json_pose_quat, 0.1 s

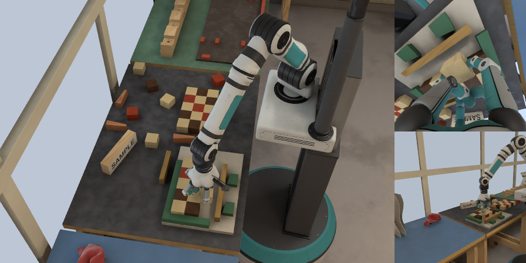R 308 437 111, 1 -1 -100, 99 15 1, 39, tips 0 28 100, 31 -9 150, 16 22 109, -16 22 109, -31 -9 151. Base. Camera 96 1303 1467, 17 -63 -76, -97 -25 -1
{"arm": {"position": [0.308, 0.437, 0.111], "rotation": [0.006, 0.653, 0.757, -0.002], "gripper": 0.039, "thumb": [0.000, 0.028, 0.100], "index": [0.031, -0.009, 0.150], "middle": [0.016, 0.022, 0.109], "ring": [-0.016, 0.022, 0.109], "little": [-0.031, -0.009, 0.151]}, "base": [0.000, 0.000, 0.000]}

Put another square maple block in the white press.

{"arm": {"position": [0.294, 0.454, 0.101], "rotation": [0.002, 0.676, 0.737, 0.000], "index": [0.022, -0.008, 0.148], "little": [-0.022, -0.008, 0.149]}}
